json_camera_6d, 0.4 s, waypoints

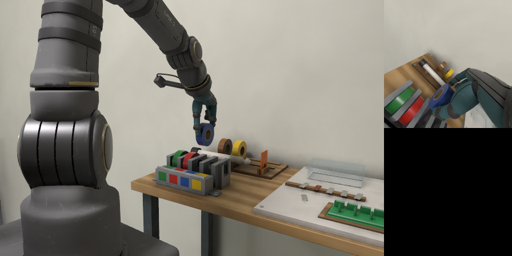R 33 5 882, 0 98 21, 57 -17 80, 34, tips 13 8 104, 13 70 106, 5 38 53. Base. Camera 301, 0 -98 -20
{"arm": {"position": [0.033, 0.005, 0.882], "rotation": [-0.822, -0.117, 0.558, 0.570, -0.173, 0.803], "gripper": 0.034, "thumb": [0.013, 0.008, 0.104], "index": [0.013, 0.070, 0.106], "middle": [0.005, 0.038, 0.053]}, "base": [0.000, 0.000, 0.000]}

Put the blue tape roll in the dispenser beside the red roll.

{"arm": {"position": [0.029, 0.027, 0.859], "rotation": [-0.822, -0.113, 0.558, 0.570, -0.165, 0.805], "gripper": 0.018, "thumb": [0.014, 0.028, 0.102], "index": [0.014, 0.051, 0.103], "middle": [0.005, 0.037, 0.053]}, "base": [0.000, 0.000, 0.000]}
